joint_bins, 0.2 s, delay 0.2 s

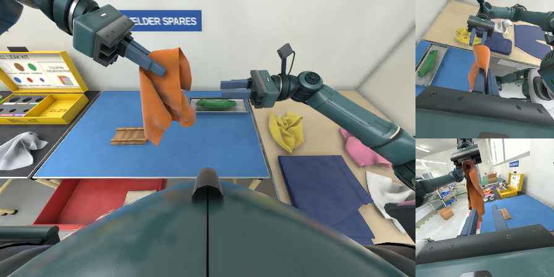R joints 54 51 -54 107 144 -45 -70, 441 -47 1127, 1 100 -3, 100 -1 0, 32. L joints 92 57 -65 111 128 -70 -33, 401 101 1200, 1 -79 -62, -100 0 -1, 4. Torso joints 415. Base. Head 0 52. Camera 105 0 1337, 62 0 -78, 0 -100 0

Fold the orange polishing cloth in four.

128 128 128 128 128 128 128 74 128 128 128 128 128 128 128 13 128 128 128 128 128 128
